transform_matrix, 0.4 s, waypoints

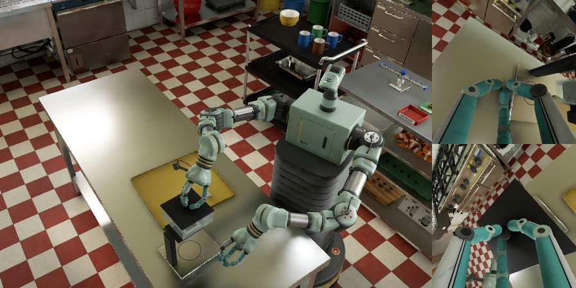R 734 -184 304, 64 1 -77, -77 -3 -64, 18, tips 0 -13 142, 18 5 144, -18 5 144. L 746 -1 134, 63 -33 -70, 39 -65 65, 11, tips 0 13 147, 12 -7 147, -11 -7 147. Base. Camera 1437 494 1453, -59 -46 -66, -62 79 0
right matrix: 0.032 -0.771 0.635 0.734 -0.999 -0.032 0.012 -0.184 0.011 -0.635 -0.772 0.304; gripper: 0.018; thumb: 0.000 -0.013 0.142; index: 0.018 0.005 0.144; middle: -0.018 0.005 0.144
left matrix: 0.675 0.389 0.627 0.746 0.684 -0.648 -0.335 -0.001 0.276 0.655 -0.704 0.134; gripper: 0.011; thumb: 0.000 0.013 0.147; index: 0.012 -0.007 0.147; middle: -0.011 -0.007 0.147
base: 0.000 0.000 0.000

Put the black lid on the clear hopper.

right matrix: 0.033 -0.773 0.634 0.734 -0.999 -0.029 0.016 -0.186 0.006 -0.634 -0.774 0.301; gripper: 0.016; thumb: 0.000 -0.014 0.142; middle: -0.019 0.005 0.144
left matrix: 0.675 0.389 0.627 0.745 0.684 -0.649 -0.334 -0.001 0.277 0.654 -0.704 0.134; thumb: 0.000 0.014 0.147; index: 0.013 -0.006 0.146
